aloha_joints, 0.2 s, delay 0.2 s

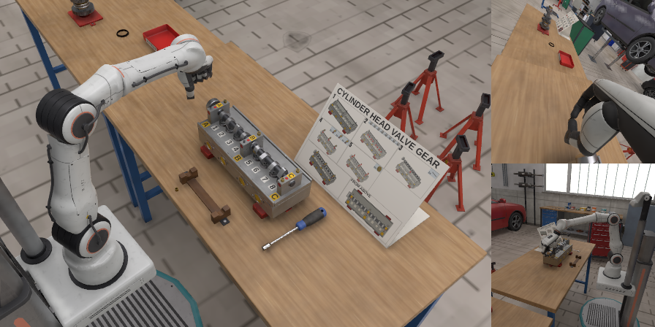R joints -15 7 99 16 53 -66, 603 244 155, 1 0 -100, 63 78 1, 0, tips 25 53 155, 26 78 157, 9 63 91, -14 60 82, -31 58 74. Torso joints 377. Base. Camera -43 -783 1178, 43 49 -76, 75 -66 0
[-0.259, 0.127, 1.730, 0.277, 0.929, -1.158, 0.00, 0.025, 0.053, 0.155, 0.026, 0.078, 0.157, 0.009, 0.063, 0.091, -0.014, 0.060, 0.082, -0.031, 0.058, 0.074, 0.377, 0.000, 0.000, 0.000]

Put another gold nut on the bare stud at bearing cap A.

[-0.060, 0.141, 1.628, 0.264, 1.269, -1.585, 0.00, 0.025, 0.057, 0.153, 0.027, 0.074, 0.155, 0.009, 0.062, 0.092, -0.014, 0.061, 0.082, -0.030, 0.057, 0.075, 0.377, 0.000, 0.000, 0.000]
